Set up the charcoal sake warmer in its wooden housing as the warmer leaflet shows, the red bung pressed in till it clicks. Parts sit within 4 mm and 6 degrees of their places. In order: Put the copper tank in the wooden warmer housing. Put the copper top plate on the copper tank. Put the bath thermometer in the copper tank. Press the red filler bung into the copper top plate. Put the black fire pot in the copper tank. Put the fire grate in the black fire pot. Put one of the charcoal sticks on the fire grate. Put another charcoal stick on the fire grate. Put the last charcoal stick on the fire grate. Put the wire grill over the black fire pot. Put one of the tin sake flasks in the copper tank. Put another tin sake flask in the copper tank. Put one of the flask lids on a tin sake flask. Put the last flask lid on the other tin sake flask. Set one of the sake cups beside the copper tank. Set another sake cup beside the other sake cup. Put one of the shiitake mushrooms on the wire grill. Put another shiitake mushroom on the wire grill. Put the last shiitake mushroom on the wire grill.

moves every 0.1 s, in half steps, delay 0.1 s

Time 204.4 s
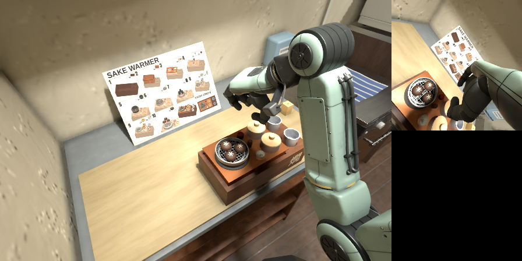C546 R528597356513598515432498573020t522530629i523584630m508552590r487548579e565608280

hold
hold
hold
hold
hold
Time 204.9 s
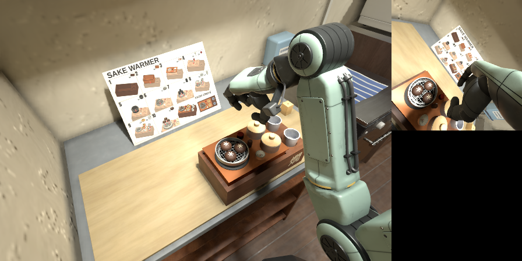C546 R528597356513598515432498573020t522530629i523584630m508552590r487548579e565608280

hold
hold
hold
hold
hold
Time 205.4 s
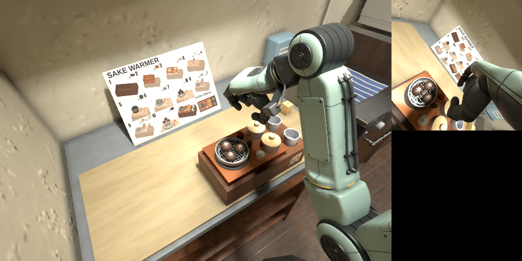C546 R528597356513598515432498573020t522530629i523584630m508552590r487548579e565608280

done
